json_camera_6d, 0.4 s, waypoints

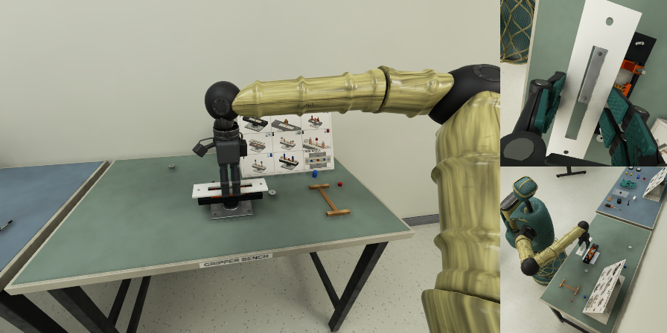R -57 50 570, 1 85 53, -15 -52 84, 55. Head -14 32. Camera 488, 0 -85 -53
{"arm": {"position": [-0.057, 0.050, 0.570], "rotation": [-0.989, 0.084, -0.125, -0.150, -0.522, 0.840], "gripper": 0.055}, "head": [-0.247, 0.556]}

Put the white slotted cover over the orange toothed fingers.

{"arm": {"position": [-0.067, 0.021, 0.622], "rotation": [-0.989, 0.085, -0.125, -0.151, -0.526, 0.837], "gripper": 0.046}, "head": [-0.246, 0.556]}
